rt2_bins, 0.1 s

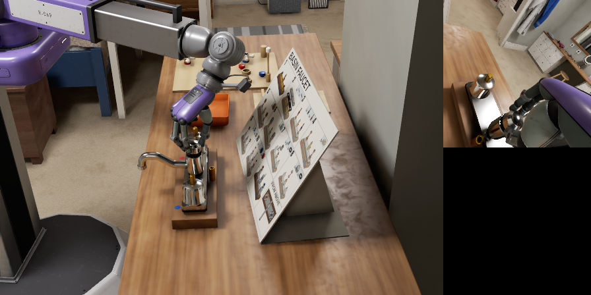R 618 -368 130, 0 0 -100, -76 -64 0, 25, tips 15 27 122, 25 66 123, 7 67 123, -8 28 64, -17 31 57. Camera 832 -1481 824, -11 84 -53, 99 11 -4

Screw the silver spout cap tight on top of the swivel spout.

0 128 128 128 128 128 131 185 128 124 129 128 130 128 128 130 128 128 128 128 128 128 127
